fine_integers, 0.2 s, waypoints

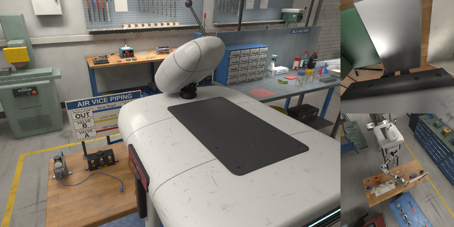R 693 -119 43, -10 -1 -100, 0 -100 1, 13. Base. Camera -369 303 880, 81 -37 -46, -41 -91 0
69312,-11929,4321,31326,43,-1501,1250,0,0,0

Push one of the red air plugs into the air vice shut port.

69504,-11941,4323,31344,22,-1105,31,-5,-1,-1
